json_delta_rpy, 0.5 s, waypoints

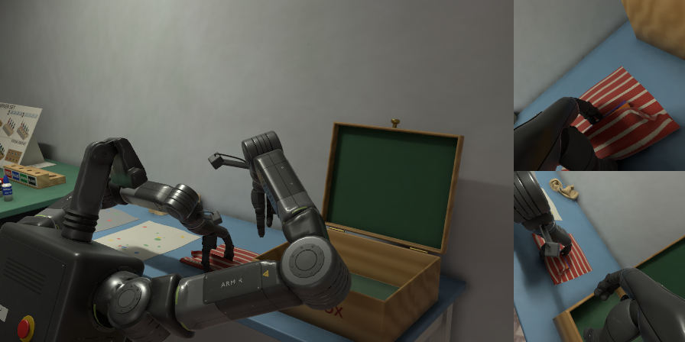R 483 -216 192, 0 0 -100, 87 50 0, 49, tips 15 15 125, 24 79 126, 6 79 126, -10 40 66, -22 39 60. L 551 2 19, 0 0 -100, -100 -1 0, 68, tips 15 -9 126, 24 -92 126, 6 -91 125, -10 -40 59, -22 -40 54. Base. Camera -420 -942 615, 75 62 -25, 63 -77 -1

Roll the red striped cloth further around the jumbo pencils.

{"right": {"position": {"x": -0.6, "y": -0.9, "z": -0.2}, "rotation": {"roll": 0.3, "pitch": 0.0, "yaw": 0.1}, "grip": 0.52, "thumb": {"thumb_x": 0.1, "thumb_y": -0.7, "thumb_z": 0.0}, "index": {"index_x": 0.0, "index_y": 0.2, "index_z": 0.0}, "middle": {"middle_x": 0.0, "middle_y": 0.1, "middle_z": 0.0}, "ring": {"ring_x": 0.0, "ring_y": 0.0, "ring_z": 0.1}, "little": {"little_x": 0.2, "little_y": 0.0, "little_z": 0.1}}, "left": {"position": {"x": -5.9, "y": 0.2, "z": -0.3}, "rotation": {"roll": -0.6, "pitch": 0.5, "yaw": -0.5}, "grip": 0.66, "thumb": {"thumb_x": 0.0, "thumb_y": -2.2, "thumb_z": -1.0}, "index": {"index_x": 0.0, "index_y": 2.0, "index_z": -1.1}, "middle": {"middle_x": 0.0, "middle_y": 2.7, "middle_z": -1.0}, "ring": {"ring_x": -0.1, "ring_y": -0.8, "ring_z": -0.4}, "little": {"little_x": 0.0, "little_y": -1.1, "little_z": -1.3}}, "base": {"forward": 0.0, "left": 0.1, "turn_left": 0.0}}
